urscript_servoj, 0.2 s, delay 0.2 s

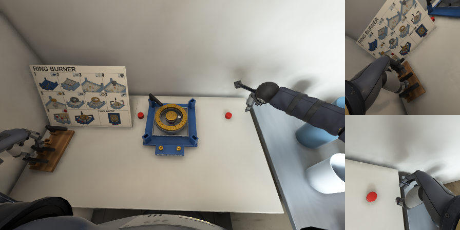R joints 65 49 -86 87 37 -63 79, 622 -317 94, -1 0 -100, 90 -44 -1, 32, tips 15 23 124, 24 70 125, 7 71 126, -10 40 66, -22 39 60. L joints -32 30 57 118 64 -80 -31, 291 533 148, 1 5 -100, -100 9 -1, 22, tips 15 -28 124, 24 -65 125, 6 -65 125, -10 -40 66, -22 -39 59. Torso joints 791. Base. Head 6 54. Camera 122 7 672, 58 6 -81, 10 -100 0
servoj([1.1391, 0.8542, -1.4947, 1.5200, 0.6440, -1.1075, 1.3822]) # right
rq_move(170) # right
set_thumb([0.015, 0.023, 0.124]) # right
set_index([0.024, 0.070, 0.125]) # right
set_middle([0.007, 0.071, 0.126]) # right
set_ring([-0.010, 0.040, 0.066]) # right
set_little([-0.022, 0.039, 0.060]) # right
servoj([-0.5505, 0.5289, 0.9914, 2.0509, 1.1225, -1.4019, -0.5338]) # left
rq_move(196) # left
set_thumb([0.015, -0.028, 0.124]) # left
set_index([0.024, -0.065, 0.125]) # left
set_middle([0.006, -0.065, 0.125]) # left
set_ring([-0.010, -0.040, 0.066]) # left
set_little([-0.022, -0.039, 0.059]) # left
set_torso([0.791])
set_base([0.000, 0.000, 0.0000])
set_head([0.0993, 0.9503])

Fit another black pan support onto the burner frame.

servoj([1.1390, 0.8562, -1.4947, 1.5220, 0.6436, -1.1070, 1.3828]) # right
set_index([0.024, 0.071, 0.125]) # right
set_middle([0.007, 0.071, 0.125]) # right
set_little([-0.021, 0.039, 0.060]) # right
servoj([-0.4522, 0.6092, 0.9108, 1.8181, 1.0577, -1.3060, -0.5666]) # left
set_middle([0.007, -0.066, 0.125]) # left
set_little([-0.021, -0.039, 0.060]) # left
set_base([0.000, 0.000, -0.0002])
set_head([0.0981, 0.9503])
